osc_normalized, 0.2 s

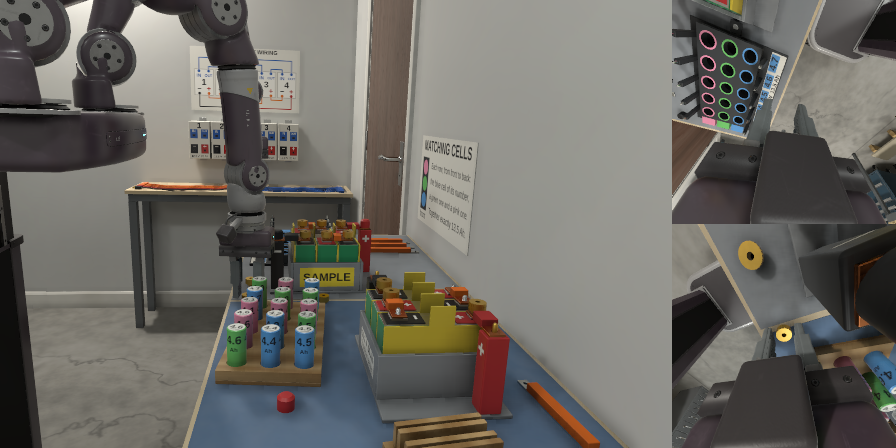R 342 -4 22, 0 0 -100, 98 -20 0, 30. L 336 271 179, 0 0 -100, -99 -12 0, 34. Base. Camera 364 -890 349, 16 96 -21, 99 -15 3

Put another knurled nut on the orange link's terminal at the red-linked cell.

[-0.001, 0.004, 0.001, -0.002, 0.005, 0.002, 1.00, 0.000, 0.000, 0.000, 0.000, 0.000, 0.000, 0.28, 0.000, 0.000, 0.000]
